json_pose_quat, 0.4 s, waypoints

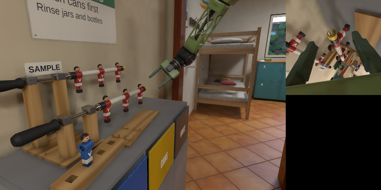R 1052 -161 1057, 59 54 -60, -71 0 -71, 70. Camera 663 736 1220, 45 -86 -24, -89 -46 -1
{"arm": {"position": [1.052, -0.161, 1.057], "rotation": [0.443, -0.704, 0.550, -0.074], "gripper": 0.070}}

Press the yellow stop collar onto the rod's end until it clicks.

{"done": true}
